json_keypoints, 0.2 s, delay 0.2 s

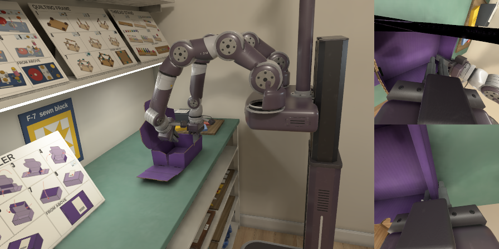R 414 -60 20, -1 2 -100, -2 -100 -2, 13. L 474 67 104, -1 -73 -68, -3 -68 73, 11. Base. Camera -45 1172 561, 36 -88 -31, -93 -36 -8
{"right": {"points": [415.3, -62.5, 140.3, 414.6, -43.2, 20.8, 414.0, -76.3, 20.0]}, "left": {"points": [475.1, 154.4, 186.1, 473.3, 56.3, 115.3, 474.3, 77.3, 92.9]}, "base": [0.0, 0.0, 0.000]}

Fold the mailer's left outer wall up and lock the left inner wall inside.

{"right": {"points": [428.6, -102.1, 138.4, 428.4, -71.1, 22.0, 427.9, -90.9, 18.5]}, "left": {"points": [466.5, 243.8, 243.5, 463.6, 153.1, 159.9, 466.1, 200.1, 128.2]}, "base": [-0.1, 0.0, 0.000]}
